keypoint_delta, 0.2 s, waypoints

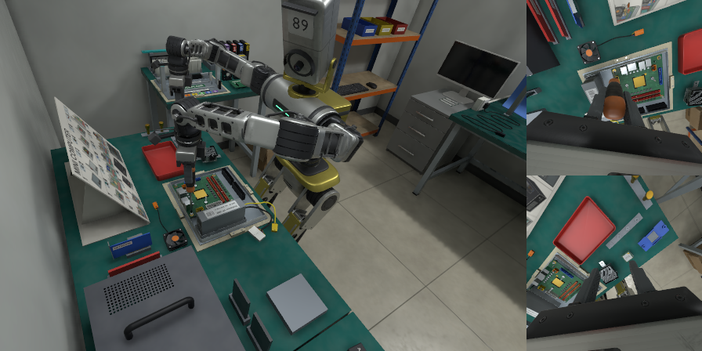R -246 557 1032, 0 100 0, -4 0 100, 52. L -142 581 655, 0 100 0, -4 0 100, 29. Base. Camera 777, 8 64 76, 99 -13 0

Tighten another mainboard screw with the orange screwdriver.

R500500500 L501501500483499484518499515 B500500500
